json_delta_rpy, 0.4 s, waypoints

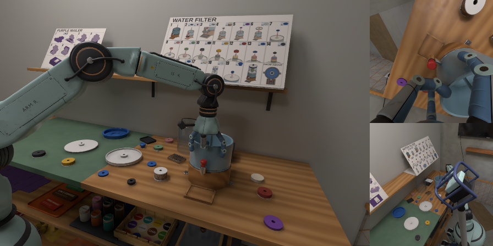R 360 -496 169, 1 0 -100, 100 0 1, 92, tips 0 28 105, 58 33 147, -58 33 147. Base. Camera -280 -638 484, 90 32 -29, 34 -94 5

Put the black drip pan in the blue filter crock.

{"arm": {"position": {"x": -1.5, "y": 3.5, "z": 4.0}, "rotation": {"roll": 0.0, "pitch": -0.3, "yaw": -1.3}, "thumb": {"thumb_x": 0.0, "thumb_y": -0.9, "thumb_z": -5.3}, "index": {"index_x": -0.3, "index_y": -0.1, "index_z": -0.3}, "middle": {"middle_x": 0.3, "middle_y": -0.1, "middle_z": -0.3}}, "base": {"forward": 0.2, "left": 0.4, "turn_left": 0.0}}
